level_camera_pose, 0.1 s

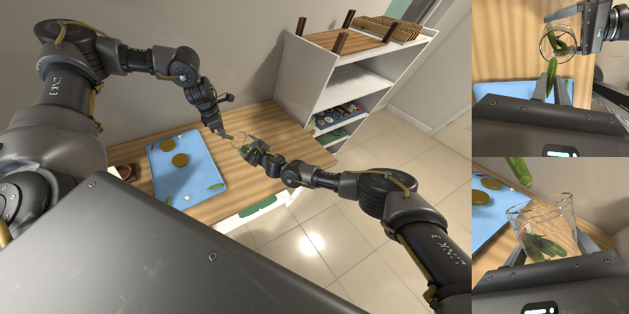R 44 570 496, -51 32 80, 57 -57 59, 82. L -53 472 470, 30 95 6, 21 -1 -98, 16. Base. Head 26 53. Camera 720, 0 80 59, 100 0 0
R511643374449532580557443559082 L487618368530595506521499402016 B500500500 E500500

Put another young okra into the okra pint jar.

R511642374449532580557443559070 L487618367530595506520499402010
